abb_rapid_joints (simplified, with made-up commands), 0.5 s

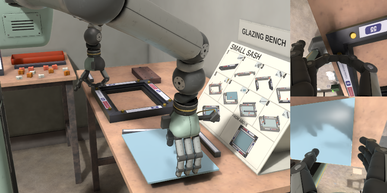R joints 94 77 -121 108 -59 3 -152, 407 -398 76, -1 20 -98, 2 -98 -20, 99, tips 0 -59 145, 23 58 147, 0 58 147, -23 58 147. L joints 83 72 -122 129 -60 -25 -56, 305 330 39, 0 0 -100, 96 -30 0, 0, tips 0 8 127, 23 -83 142, 0 -4 128, -23 -88 140. Torso joints 803. Base. Camera 91 -1143 548, 27 90 -35, 96 -29 -1
T_ROB_R: MoveAbsJ [94.1,76.5,-120.9,108.2,-58.6,2.8,-151.7], v10, fine, tool0;
T_ROB_R: g_MoveTo 99.1;
T_ROB_R: Set_thumb [0.0,-59.1,145.0];
T_ROB_R: Set_index [23.0,57.7,147.0];
T_ROB_R: Set_middle [0.0,57.7,146.9];
T_ROB_R: Set_ring [-23.0,57.6,146.6];
T_ROB_L: MoveAbsJ [83.0,72.1,-121.8,129.1,-59.6,-25.1,-56.4], v10, fine, tool0;
T_ROB_L: g_MoveTo 0.0;
T_ROB_L: Set_thumb [0.0,8.3,126.8];
T_ROB_L: Set_index [23.0,-83.4,142.3];
T_ROB_L: Set_middle [0.0,-4.4,128.2];
T_ROB_L: Set_ring [-23.0,-88.3,140.2];
Set_torso [802.6];
Set_base [0.0,0.0,0.0];

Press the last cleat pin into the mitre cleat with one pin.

T_ROB_R: MoveAbsJ [94.1,76.7,-120.9,108.4,-58.5,2.7,-151.8], v10, fine, tool0;
T_ROB_R: g_MoveTo 99.7;
T_ROB_R: Set_thumb [0.0,-59.5,145.0];
T_ROB_R: Set_index [23.0,58.0,147.0];
T_ROB_R: Set_middle [0.0,58.3,146.8];
T_ROB_R: Set_ring [-23.0,57.7,146.5];
T_ROB_L: MoveAbsJ [85.1,73.1,-120.3,131.4,-63.3,-23.6,-54.1], v40, fine, tool0;
T_ROB_L: g_MoveTo 20.4;
T_ROB_L: Set_thumb [0.0,20.3,129.8];
T_ROB_L: Set_index [23.0,-102.6,128.7];
T_ROB_L: Set_middle [0.0,-18.4,130.2];
T_ROB_L: Set_ring [-23.0,-102.4,129.0];
Set_torso [803.6];
Set_base [0.3,0.1,0.0];
